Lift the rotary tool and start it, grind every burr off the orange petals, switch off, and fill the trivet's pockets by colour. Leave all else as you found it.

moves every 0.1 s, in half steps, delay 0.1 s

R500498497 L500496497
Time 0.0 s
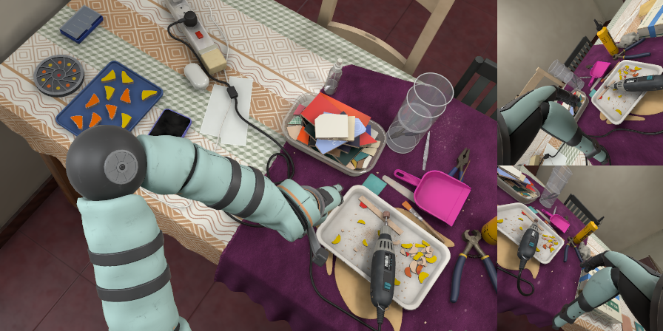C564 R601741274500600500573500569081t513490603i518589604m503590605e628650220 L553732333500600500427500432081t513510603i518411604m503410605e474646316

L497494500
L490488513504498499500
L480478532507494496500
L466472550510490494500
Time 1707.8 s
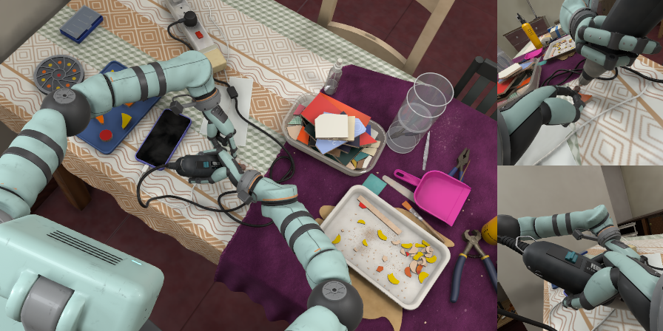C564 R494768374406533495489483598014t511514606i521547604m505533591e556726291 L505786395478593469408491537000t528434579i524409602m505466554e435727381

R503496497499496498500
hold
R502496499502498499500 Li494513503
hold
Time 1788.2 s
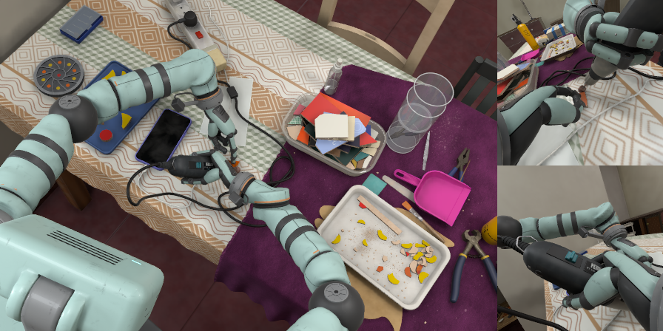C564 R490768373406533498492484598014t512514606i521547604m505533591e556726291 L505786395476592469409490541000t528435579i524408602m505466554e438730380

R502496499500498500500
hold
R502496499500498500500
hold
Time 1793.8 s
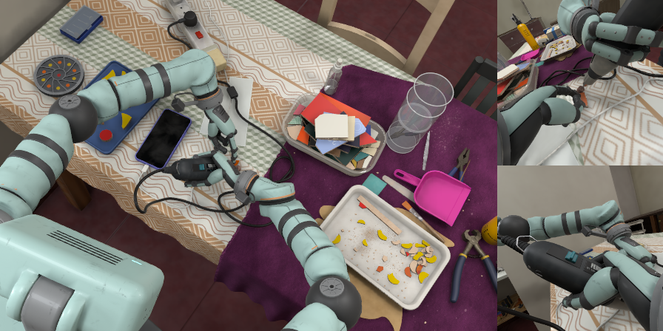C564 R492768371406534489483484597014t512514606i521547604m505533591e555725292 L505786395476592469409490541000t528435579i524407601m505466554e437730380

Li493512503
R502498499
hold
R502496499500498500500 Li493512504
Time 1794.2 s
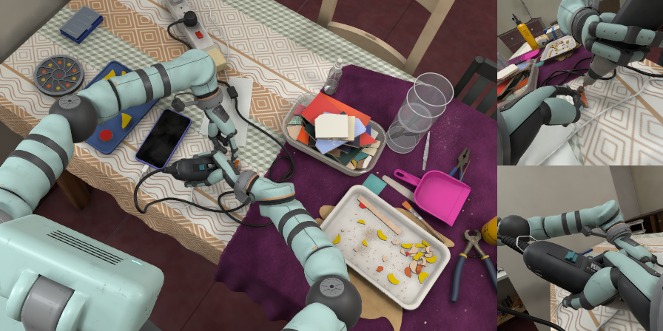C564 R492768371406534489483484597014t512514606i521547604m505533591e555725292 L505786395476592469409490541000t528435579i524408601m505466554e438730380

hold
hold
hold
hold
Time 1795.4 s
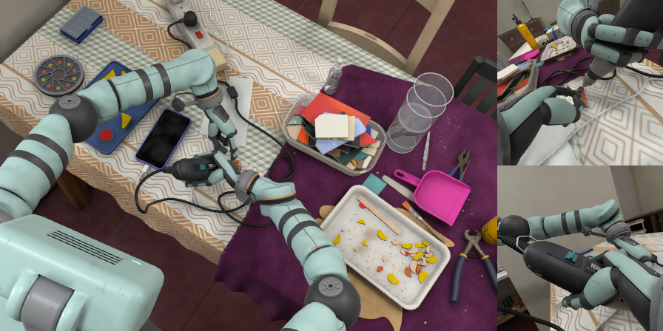C564 R492768371406533489483484597014t512514606i521547604m505533591e554725293 L505786396476592469409490541000t528435579i524408602m505466554e437730380

hold
hold
hold
Li494511502
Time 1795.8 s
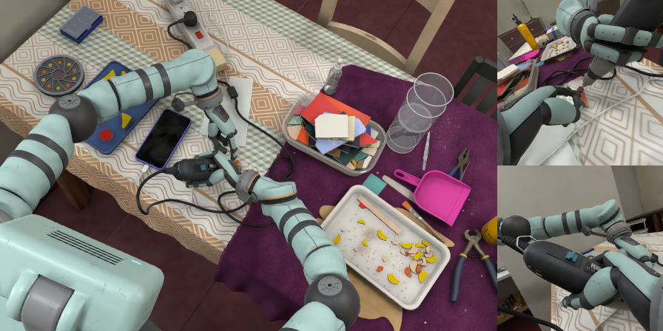C564 R492768371407533487481484597014t512514606i521547604m505533591e554725293 L505786396476592469409490541000t528435579i524408602m505466554e437730380

hold
hold
Li493512503
Li493513503
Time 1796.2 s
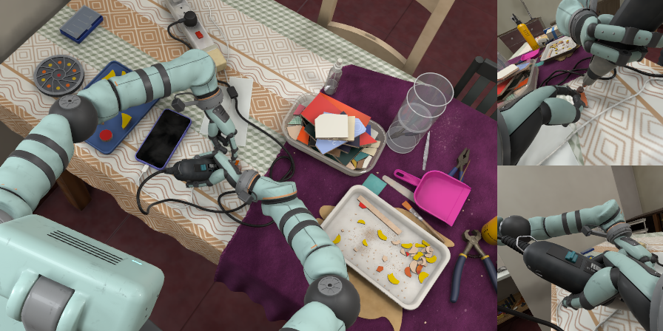C564 R492768371407533487481484597014t512514606i521547604m505533591e554725293 L505786395476592469409490541000t528435579i524408601m505466554e438730380

hold
R501496502
hold
hold
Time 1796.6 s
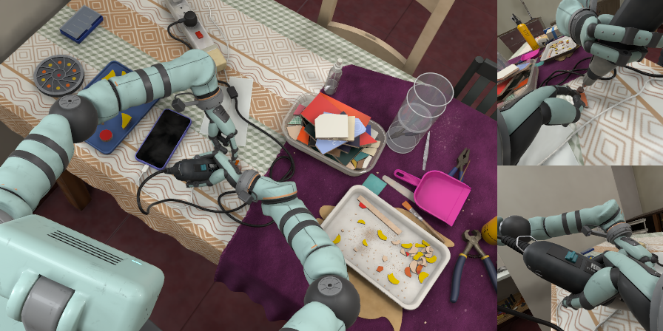C564 R492768371406533487481484597014t512514606i521547604m505533591e554725293 L505786395476592469409490541000t528435579i524408601m505466554e438730380

Li494513504
hold
hold
Li493512504
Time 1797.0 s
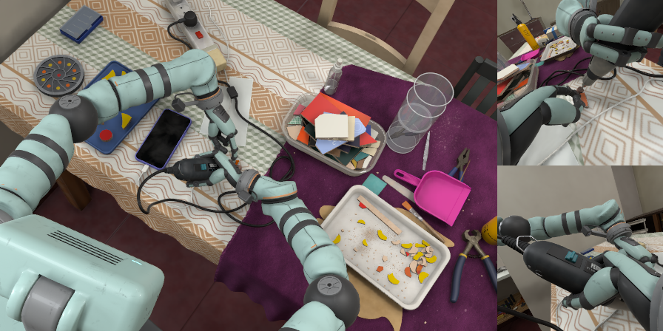C564 R492768371407533487481484597014t512514606i521547604m505533591e554725293 L505786395476592469409490541000t528435579i524408602m505466554e438730380

Li493511504
hold
hold
Li494510503
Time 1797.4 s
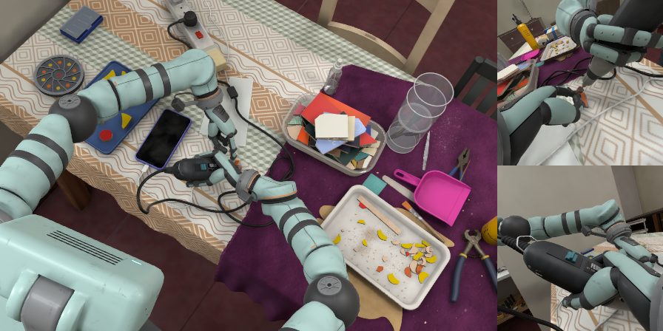C564 R492768371407533487481484597014t512514606i521547604m505533591e554725293 L505786396476592469409490541000t528435579i524408603m505466554e437730380

R502498499502498499500 Li494511503
hold
R500496500
hold
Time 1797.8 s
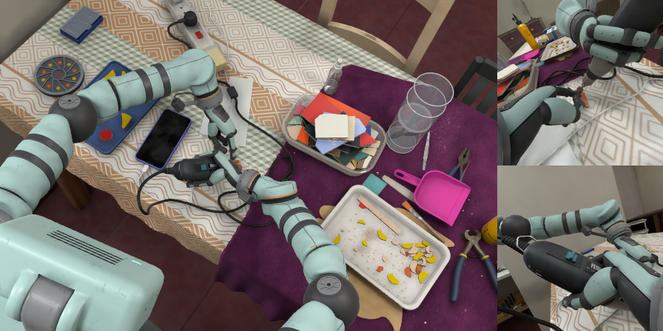C564 R492768371407534487481483597014t512514606i521547604m505533591e554725293 L505786396476592469409490541000t528435579i524408603m505466554e437730380

hold
hold
Li493510502
R502496499500498500500
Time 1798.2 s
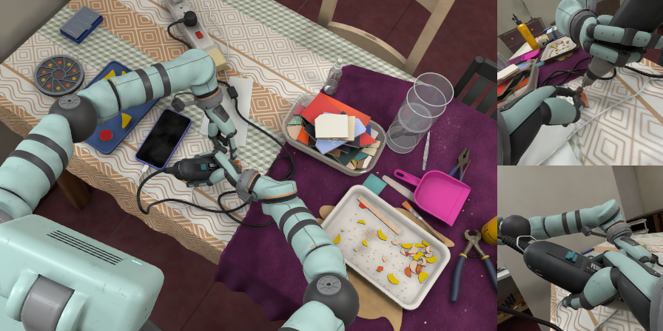C564 R492768371407534487481484597014t512514606i521547604m505533591e554725293 L505786396476592469409490541000t528435579i524408603m505466554e437730380

hold
Li494511502
hold
hold
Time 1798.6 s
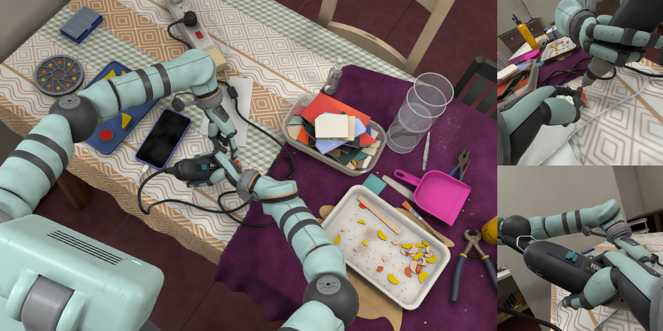C564 R492768371407533487480484597014t512514606i521547604m505533591e554725293 L505786396476592469409490541000t528435579i524408602m505466554e437730380

hold
hold
R502496499500498500500
hold
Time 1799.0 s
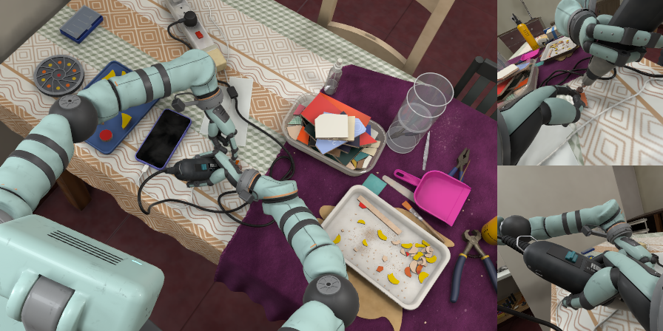C564 R492768371407533487480484597014t512514606i521547604m505533591e554725293 L505786395476592469409490541000t528435579i524408601m505466554e438730380

hold
Li493510504
R500496500502498499500
R502496499 Li493511504
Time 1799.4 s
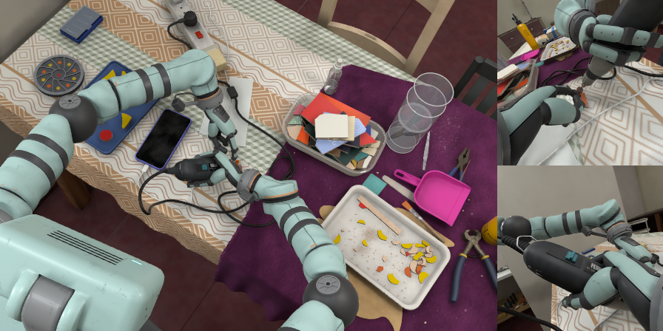C564 R493768371407533486480484597014t512514606i521547604m505533591e554725293 L505786395476592469409490541000t528435579i524408601m505466554e437730380

R502498499500498500500 Li493512503
hold
hold
hold
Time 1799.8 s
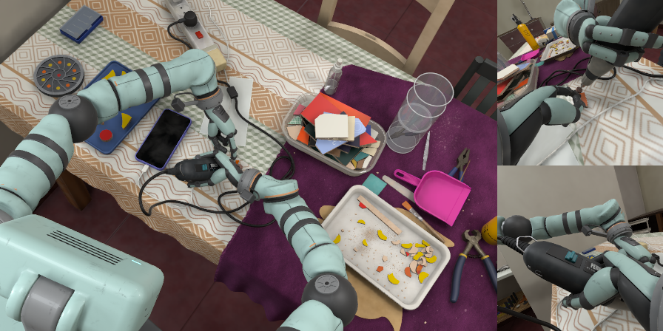C564 R493768371407533485479484596014t512514606i521547604m505533591e553725294 L505786395476592469409490541000t528435579i524408602m505466554e438730380

hold
hold
R502494499500498500500
Li494511503
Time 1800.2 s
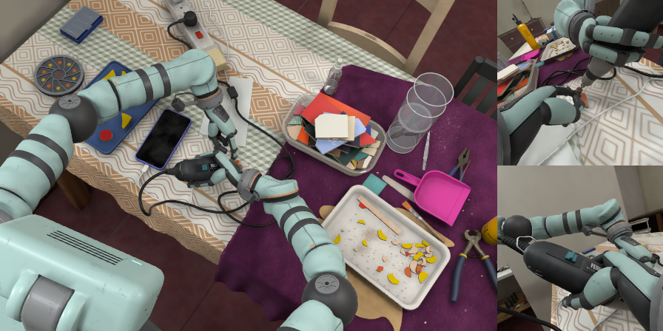C564 R493768371407533485479484596014t512514606i521547604m505533591e553725294 L505786395476592469409490541000t528435579i524408602m505466554e438730380

hold
R500498500502498499500
hold
R502496499499498498500
